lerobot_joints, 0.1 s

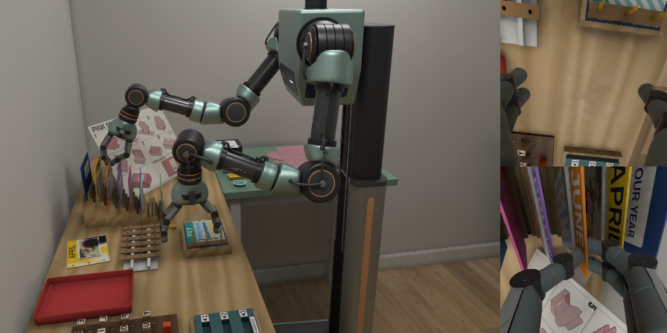R joints 34 -11 73 -8 -82 -2, 684 -147 183, 43 4 -90, 90 9 43, 0, tips 0 -7 145, 12 8 146, -12 8 146. L joints 1 14 111 21 -109 17, 420 266 119, 3 -11 -99, -99 -17 -1, 118, tips 0 68 146, 12 -67 147, -12 -67 147. Torso joints 824. Base. Camera 375 1346 668, -9 -94 -33, -99 10 -1
{"right_j1.pos": 34.2, "right_j2.pos": -10.5, "right_j3.pos": 73.0, "right_j4.pos": -8.1, "right_j5.pos": -82.0, "right_j6.pos": -2.2, "right_grip.pos": 0, "right_thumb_x.pos": 0.0, "right_thumb_y.pos": -7.4, "right_thumb_z.pos": 144.9, "right_index_x.pos": 11.5, "right_index_y.pos": 7.9, "right_index_z.pos": 146.3, "right_middle_x.pos": -11.5, "right_middle_y.pos": 8.1, "right_middle_z.pos": 146.0, "left_j1.pos": 1.2, "left_j2.pos": 13.5, "left_j3.pos": 111.4, "left_j4.pos": 21.2, "left_j5.pos": -109.2, "left_j6.pos": 17.4, "left_grip.pos": 94, "left_thumb_x.pos": 0.0, "left_thumb_y.pos": 68.3, "left_thumb_z.pos": 145.7, "left_index_x.pos": 11.5, "left_index_y.pos": -66.7, "left_index_z.pos": 147.0, "left_middle_x.pos": -11.5, "left_middle_y.pos": -66.8, "left_middle_z.pos": 146.7, "t1.pos": 823.7, "forward.pos": 0.0, "left.pos": 0.0, "turn_left.pos": 0.0}

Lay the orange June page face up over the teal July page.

{"right_j1.pos": 34.6, "right_j2.pos": -10.5, "right_j3.pos": 72.6, "right_j4.pos": -8.2, "right_j5.pos": -82.3, "right_j6.pos": -2.1, "right_grip.pos": 0, "right_thumb_x.pos": 0.0, "right_thumb_y.pos": 11.0, "right_thumb_z.pos": 134.7, "right_index_x.pos": 11.5, "right_index_y.pos": -7.5, "right_index_z.pos": 139.6, "right_middle_x.pos": -11.5, "right_middle_y.pos": -6.5, "right_middle_z.pos": 139.5, "left_j1.pos": 1.2, "left_j2.pos": 13.5, "left_j3.pos": 111.4, "left_j4.pos": 21.2, "left_j5.pos": -109.2, "left_j6.pos": 17.4, "left_grip.pos": 94, "left_thumb_x.pos": 0.0, "left_thumb_y.pos": 68.3, "left_thumb_z.pos": 145.7, "left_index_x.pos": 11.5, "left_index_y.pos": -66.9, "left_index_z.pos": 147.0, "left_middle_x.pos": -11.5, "left_middle_y.pos": -66.3, "left_middle_z.pos": 146.8, "t1.pos": 823.8, "forward.pos": -0.1, "left.pos": 0.0, "turn_left.pos": 0.0}
